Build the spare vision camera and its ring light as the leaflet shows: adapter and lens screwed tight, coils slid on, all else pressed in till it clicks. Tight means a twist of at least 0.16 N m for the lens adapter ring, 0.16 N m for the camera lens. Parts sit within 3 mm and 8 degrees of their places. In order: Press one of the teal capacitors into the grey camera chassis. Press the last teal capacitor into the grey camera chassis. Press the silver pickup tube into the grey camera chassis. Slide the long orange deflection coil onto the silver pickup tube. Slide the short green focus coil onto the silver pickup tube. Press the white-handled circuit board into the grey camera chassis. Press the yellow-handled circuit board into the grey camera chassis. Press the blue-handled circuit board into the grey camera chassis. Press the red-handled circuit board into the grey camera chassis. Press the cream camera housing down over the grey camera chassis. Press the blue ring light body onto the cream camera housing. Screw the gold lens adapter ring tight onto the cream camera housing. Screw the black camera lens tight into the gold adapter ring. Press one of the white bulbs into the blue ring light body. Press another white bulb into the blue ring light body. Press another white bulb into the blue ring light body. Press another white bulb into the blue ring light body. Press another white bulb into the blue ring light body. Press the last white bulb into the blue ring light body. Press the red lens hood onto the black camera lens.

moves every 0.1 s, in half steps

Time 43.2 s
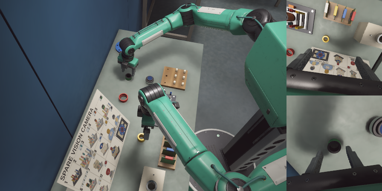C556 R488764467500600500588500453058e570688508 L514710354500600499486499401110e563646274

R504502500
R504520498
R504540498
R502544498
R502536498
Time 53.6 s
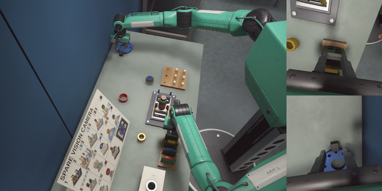C556 R475764515500600500402500520042e566690503 L547753363499600500598501478035e567674274

L504496498500500500490
L502478498500500500490
L502456502
L501436514
L499422532
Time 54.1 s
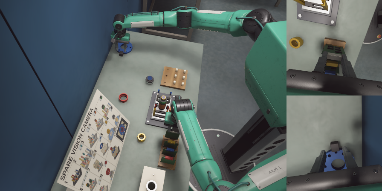C556 R475764514500600500402500520042e567690503 L547743365499600500598501478035e565670274

L494418553502500500500
L493424567e470462557
L492432577502500498500
L491440583
L491446587502500500500
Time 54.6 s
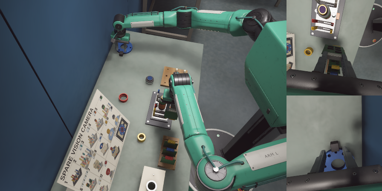C556 R475764515500600500402500520042e566690503 L544725384501600501598500478035e558661289

L489450589
L489460591502500502500
L490468595
L488484597504500500500
L489502593
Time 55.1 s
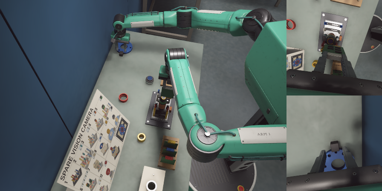C556 R475764515500600500402500520042e567690503 L541718410501600502598499478035e554657314

L492528571
L496548548502498502500
L500550522
L500534504
L502516496
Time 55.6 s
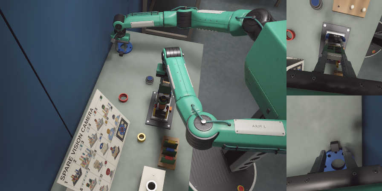C556 R475764514500600500402500520042e567690503 L539728419501600503598500479035e556662325

hold
hold
hold
L504504498
L504508498500502500500
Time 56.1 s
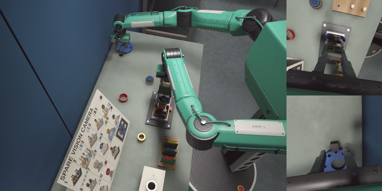C556 R475764515500600500402500520042e567690503 L540729419501600503598500479035e556663325

L504514498
L502518498
L502536498
L502550498
L504556498
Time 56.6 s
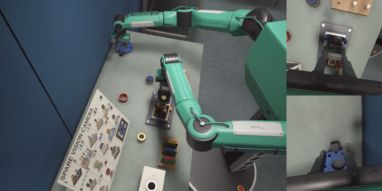C556 R475764515500600500402500520042e567690503 L539738419501600503598500478035e557667326

L502550498
L504538498
L504524498
L502518498
L502516498
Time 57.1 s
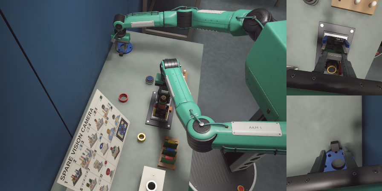C556 R476764514500600500402500520042e567690503 L540745419501600503598500478035e558672327

L502518496
L502516496
L502506496
L502496498
L502494498
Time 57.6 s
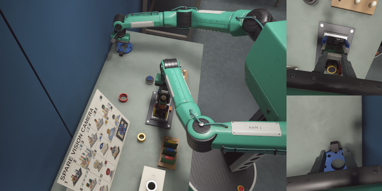C556 R475765515500600500402500520042e566691503 L540745419501600503598500478035e558672327

hold
hold
hold
L502494498500500500510
L502494498500500500509
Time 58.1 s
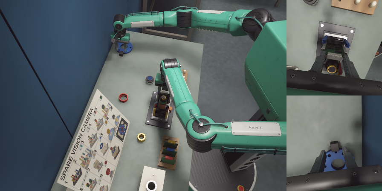C556 R475764515500600500402500520042e567690503 L539745419501600503598500478045e558672327

hold
hold
L504496496
L503478490
L504458476500500502508
L508456445
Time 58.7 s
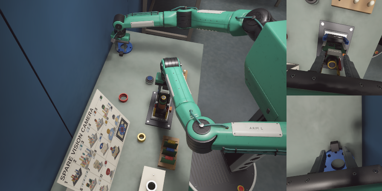C556 R475764515500600500402500520042e567690503 L539742418501600503598500478046e557669324

L511464415498500500500
L512478397
L511486393
L511496393
L511500393498498500500
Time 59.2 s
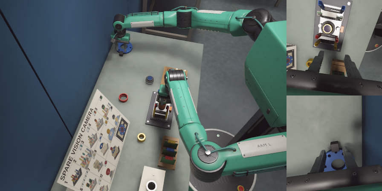C556 R475764514500600500402500520042e567690503 L542735391500600503598501478052e557664299

L511506393
L511508393496500500500
L512514395
L512520397
L511526409
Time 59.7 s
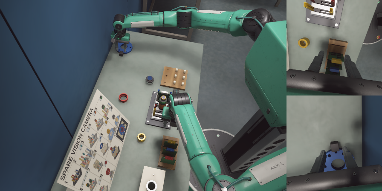C556 R475764514500600500402500520042e566690503 L544738364499600501598501479052e564663274

L510530425
L508530449
L504526474498500500500
L501514490
hold
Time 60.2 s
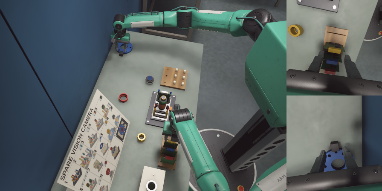C556 R475764515500600500402500520042e566690503 L545745352499600500598501479052e569666265

hold
hold
L504516502
L504534504
L502540504
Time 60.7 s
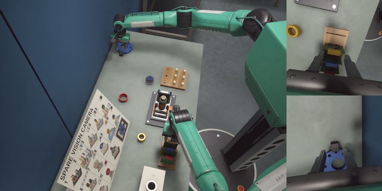C556 R475764514500600500402500520042e566690503 L545749353500600500598500479052e569668266

L500528502500502500500
L502516500
L504504498
hold
L502498498500500500460
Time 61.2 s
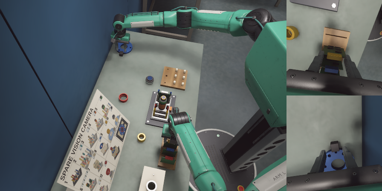C556 R475764514500600500402500520042e566690503 L545753353500600500598500478052e569670267

L502498500500500500460
L502498500500500500460
L502498498500500500490
L504494498500500500490
L504478500500500502490
